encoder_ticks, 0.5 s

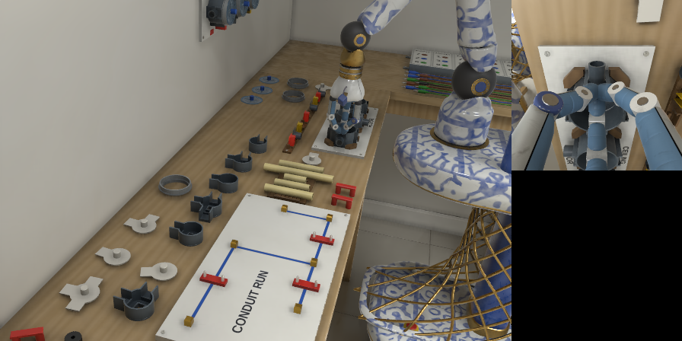R joints -15 11 9 127 -2 43 57, 374 138 62, 0 0 -100, 86 -52 0, 0, tips 0 -5 146, 4 4 146, -6 4 147. Torso joints 490. Base. Camera 255 1476 655, 22 -84 -49, -96 -28 5
1873,2168,2148,3490,2023,2534,2693,0,0,-5,146,4,4,146,-6,4,147,490,0,0,2048

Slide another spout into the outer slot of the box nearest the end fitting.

1873,2151,2149,3479,2027,2566,2691,24,0,-22,146,19,11,146,-19,11,146,490,0,0,2048
